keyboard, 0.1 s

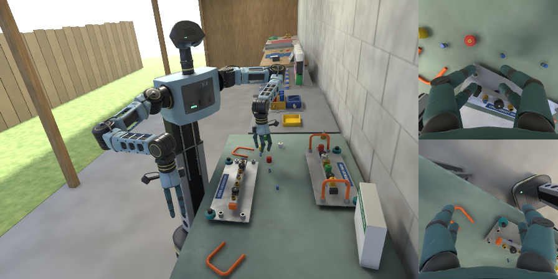R -193 576 748, 1 100 0, -26 0 97, 112, tips 18 -65 131, 19 65 131, -19 65 131, -19 -65 131. L 196 639 1194, 0 100 -2, 25 -2 -97, 40, tips 19 28 131, 19 -28 131, -19 -28 131, -19 27 131. Base. Camera 1607, -5 43 90, 99 12 0

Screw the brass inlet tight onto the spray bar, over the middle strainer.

L> d24 f1 w14 q5 x1
